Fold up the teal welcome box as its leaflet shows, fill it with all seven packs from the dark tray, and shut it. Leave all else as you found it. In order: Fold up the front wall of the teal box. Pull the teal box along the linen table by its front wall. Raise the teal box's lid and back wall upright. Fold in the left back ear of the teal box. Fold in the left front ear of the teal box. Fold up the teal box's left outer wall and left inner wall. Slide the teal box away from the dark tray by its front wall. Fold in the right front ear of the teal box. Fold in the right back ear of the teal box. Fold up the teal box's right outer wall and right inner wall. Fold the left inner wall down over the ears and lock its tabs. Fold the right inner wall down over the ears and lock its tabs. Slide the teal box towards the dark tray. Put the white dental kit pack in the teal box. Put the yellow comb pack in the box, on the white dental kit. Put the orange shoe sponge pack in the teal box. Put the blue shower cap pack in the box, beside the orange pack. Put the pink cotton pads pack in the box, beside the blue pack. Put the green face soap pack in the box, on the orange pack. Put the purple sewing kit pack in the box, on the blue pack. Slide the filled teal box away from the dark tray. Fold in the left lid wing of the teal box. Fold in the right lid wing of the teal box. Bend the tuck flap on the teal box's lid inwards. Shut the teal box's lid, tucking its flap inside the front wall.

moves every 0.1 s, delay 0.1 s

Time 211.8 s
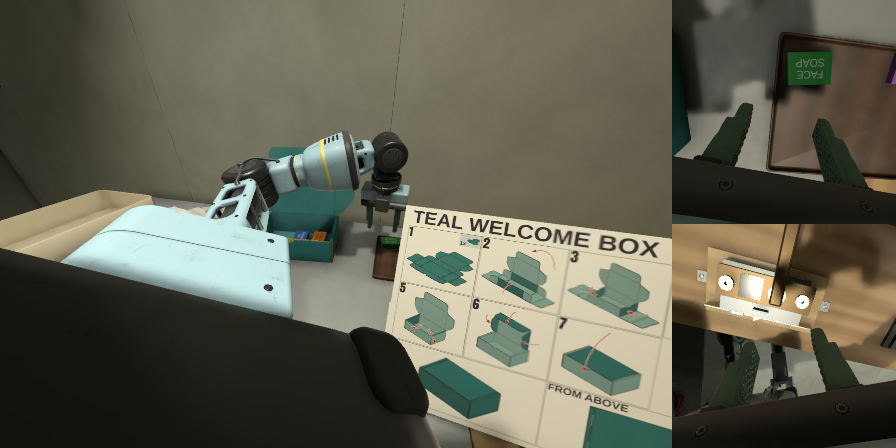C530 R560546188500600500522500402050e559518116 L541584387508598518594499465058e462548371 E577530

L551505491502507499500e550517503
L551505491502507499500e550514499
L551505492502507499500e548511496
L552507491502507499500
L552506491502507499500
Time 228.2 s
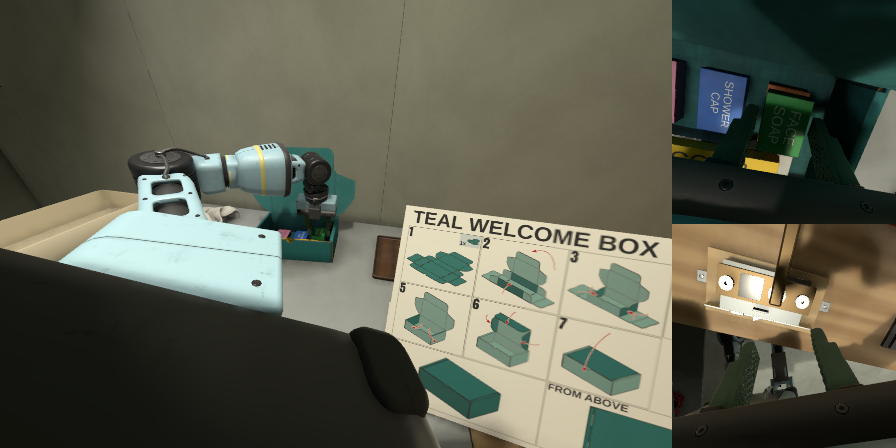C530 R560546188500600500522500402050e559518116 L489597403501599514599500488048e424537355 E577530

L500478498
L501468492500501500500
L505464486500503500508e499498499
L517473485500509500500
L531487486500515500500
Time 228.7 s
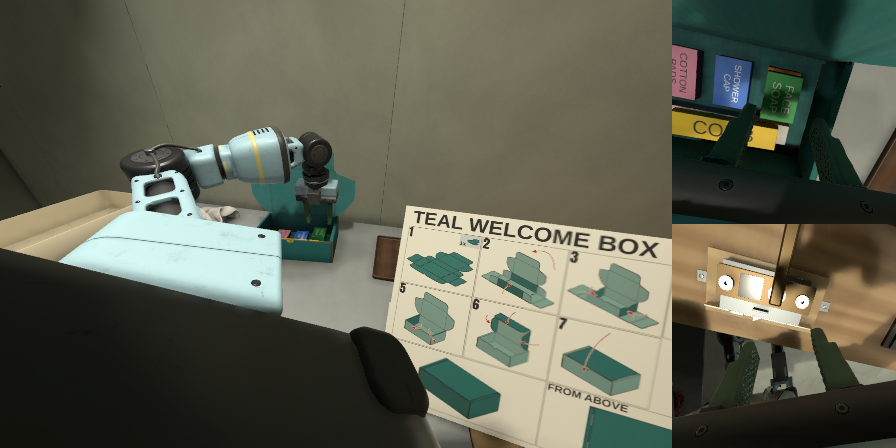C530 R560547188500600500522500402050e559518116 L491583399502599514599500485056e423536354 E577530

L538497488500517500500
L538499489499518500500
L537500490499518500500
L537501491500518500500
L536501493500518500500
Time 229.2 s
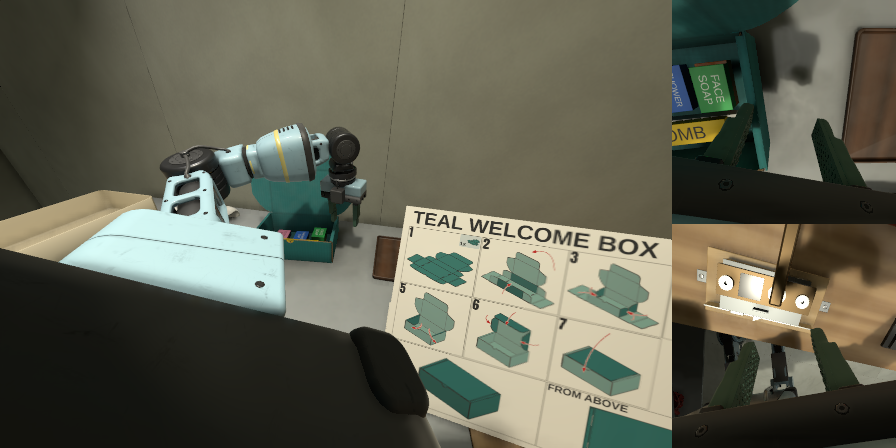C530 R560547188500600500522500402050e559518116 L513582393507599512587500451056e437539363 E577530

L534501495500518499500
L533503497500518499500
L533503498500518500500
L532504499500518500500
L532504500500518500500
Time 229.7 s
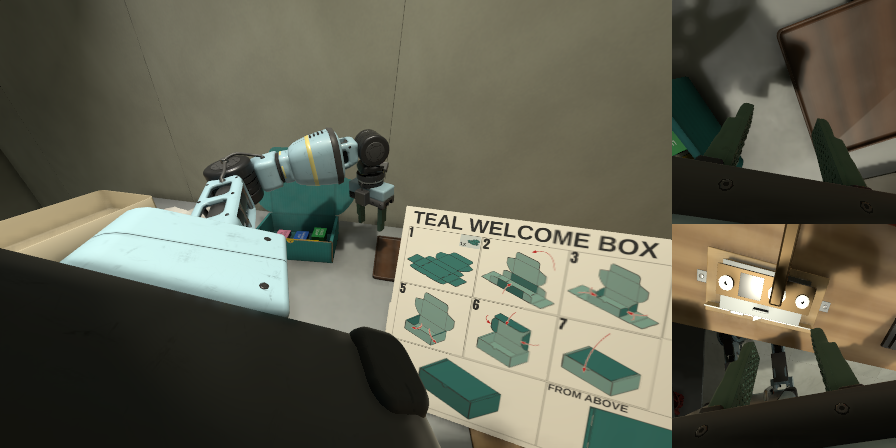C530 R560547188500600500522500402050e559518116 L531583391510599509565500424056e452544369 E577530

L530504501500518500500
L531504501500518499500
L530505501501517499500
L530505501501518500500
L530504501500518500500
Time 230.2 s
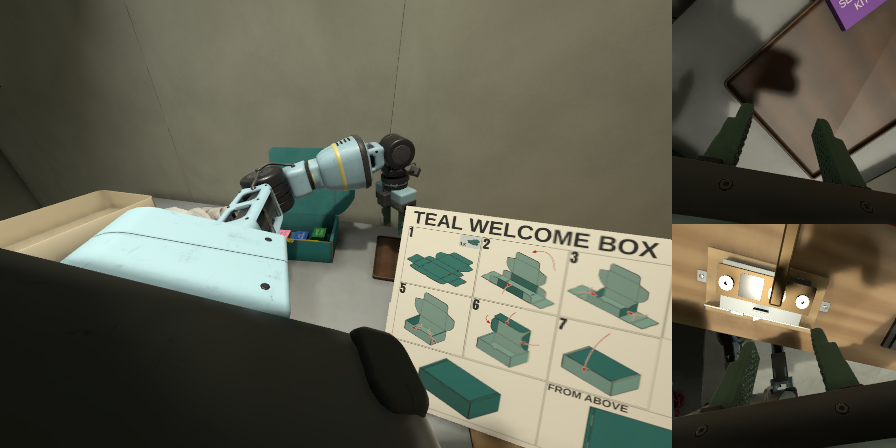C530 R560547188500600500522500402050e559518116 L547585392513599505536500407056e468551372 E577530

L531504501500518500500e530508500
L530504501500518500500e531504499
L531504501500518499500e531506497
L531504501500518499500e532505496
L530506501501518500500e533503495
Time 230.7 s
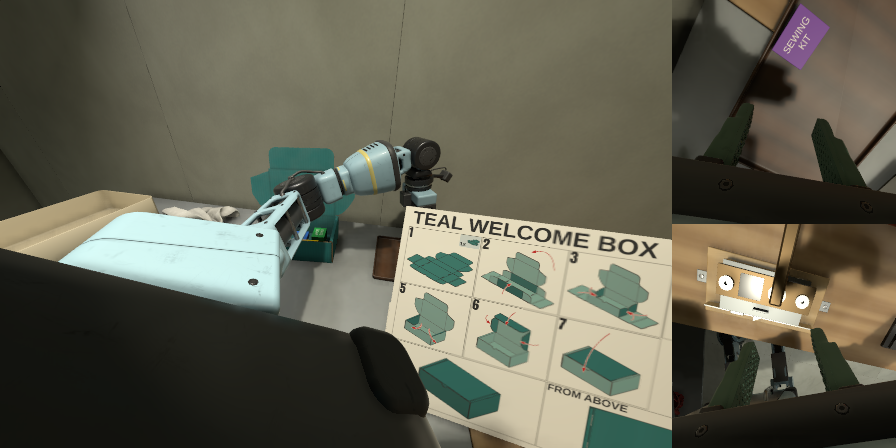C530 R560547188500600500522500402050e559518116 L564588392514599500503499400056e486554371 E577530

L530504501501518500500e535503493
L530504501500517500500
L526503501500515499500
L519503501501511499500
L510502500501506500500
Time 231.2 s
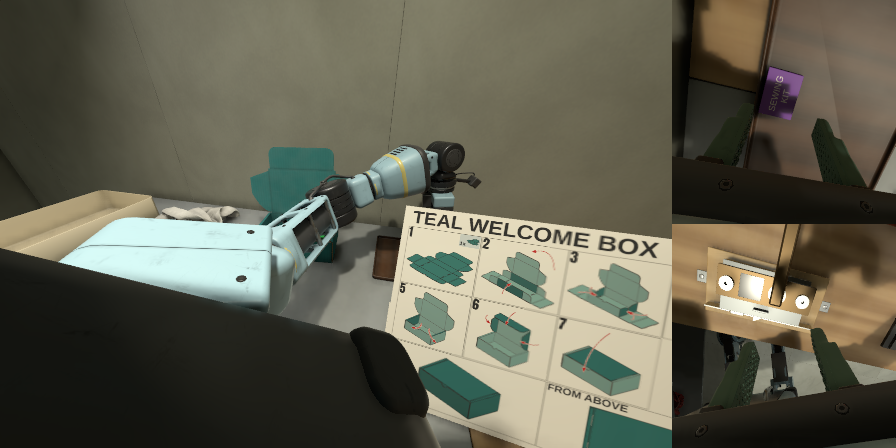C530 R560547188500600500522500402050e559518116 L578590393514599496474500403056e502555366 E577530

L503501500500502500500
hold
hold
L500509500
L501517501
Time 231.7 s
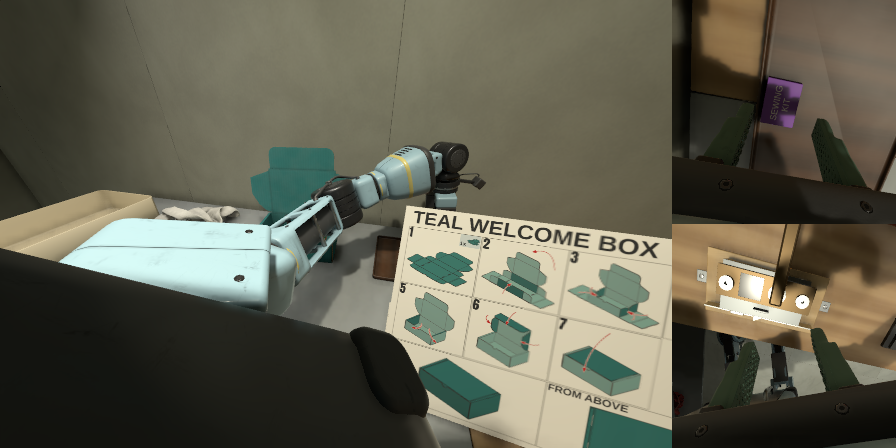C530 R560546188500600500522500402050e559518116 L579590393514599496472500404056e504555366 E577530

L502522501
L502522500500499500500
L502519499
L502515499
L501508500
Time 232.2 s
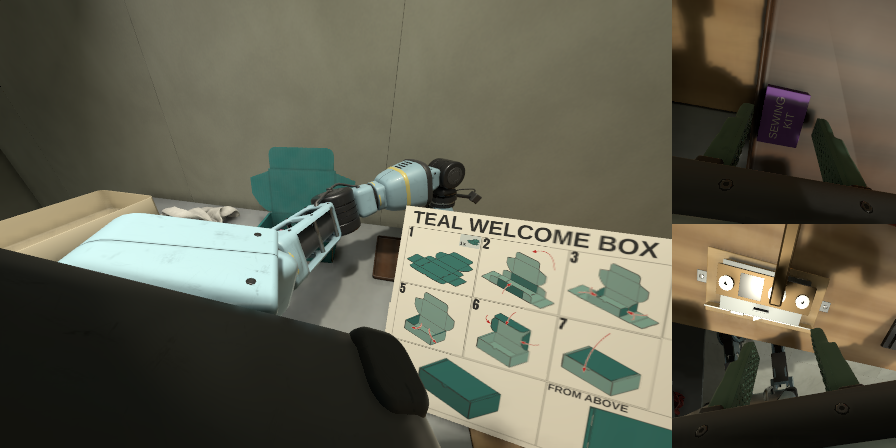C530 R560546188500600500522500402050e559518116 L580602393514599496473500404056e503559366 E577530

L500503500
L500501500500500500477
hold
hold
hold
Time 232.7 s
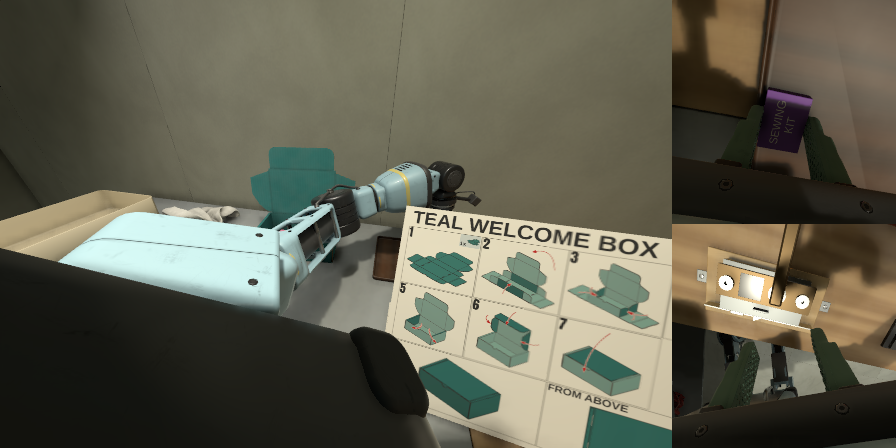C530 R560547188500600500522500402050e559518116 L580602393514599496473500404039e503560366 E577530

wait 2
L499490500
L496477501
L489464502500497500500
L482460501500492500500
L476470500500487500500
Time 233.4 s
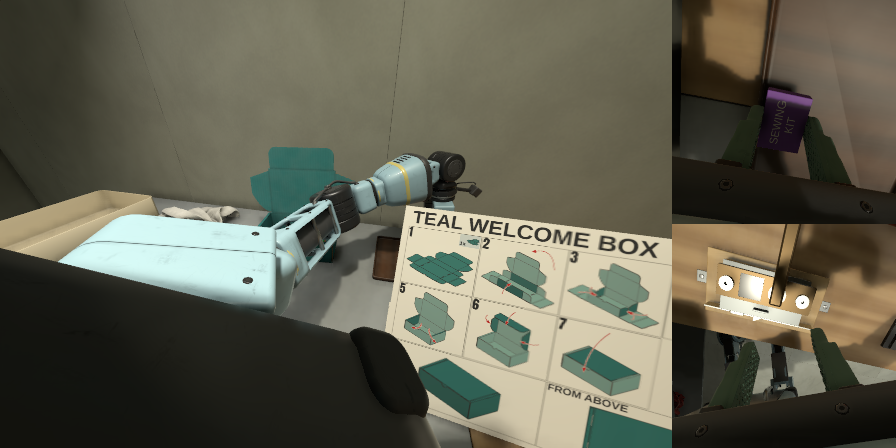C530 R560547188500600500522500402050e558518116 L578593393514599496474500403039e502557366 E577530

L472482500500483501500e471491509
L471492500500481501500e468494508
L471496499499481500500
L471498499499482500500
L471498500500482500500
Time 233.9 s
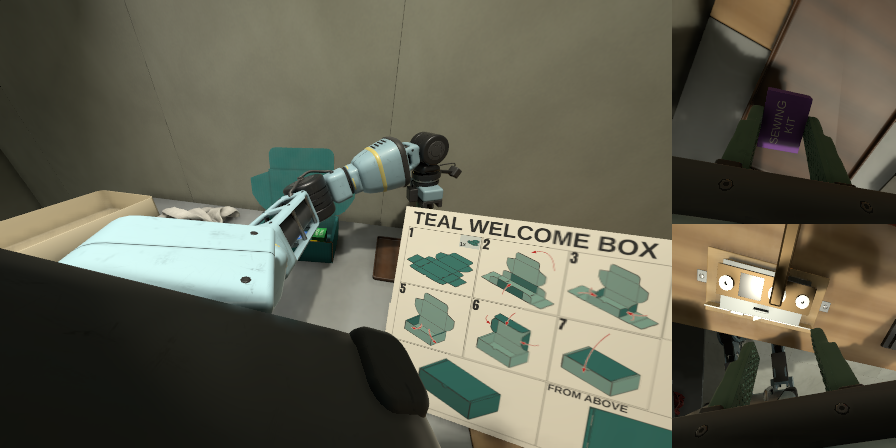C530 R560547188500600500522500402050e559518116 L562584393514599501509500400039e483553371 E577530

L471498499500481500500
L471498499499481500500
L471498499499482500500
L471498499500482501500
L471497499500481501500
